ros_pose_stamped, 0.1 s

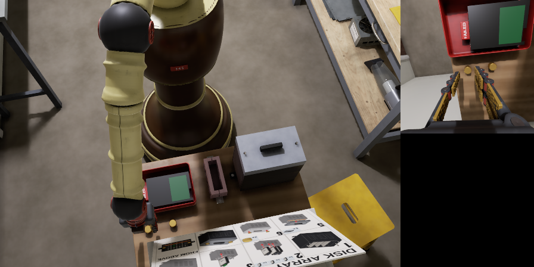R 708 -179 69, -1 0 -100, 2 100 0, 40. Base. Camera 978 -26 1260, -42 5 -90, 15 99 -2
pose: {position: {x: 0.7075, y: -0.1787, z: 0.0693}, orientation: {x: -0.011, y: -1.000, z: 0.000, w: 0.006}}
gripper: {position: 0.0401}
base: {forward: 0.0000, left: 0.0000, turn_left: 0.000}

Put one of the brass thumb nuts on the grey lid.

pose: {position: {x: 0.7078, y: -0.1763, z: 0.0693}, orientation: {x: -0.011, y: -1.000, z: 0.000, w: 0.006}}
base: {forward: 0.0001, left: 0.0000, turn_left: 0.000}
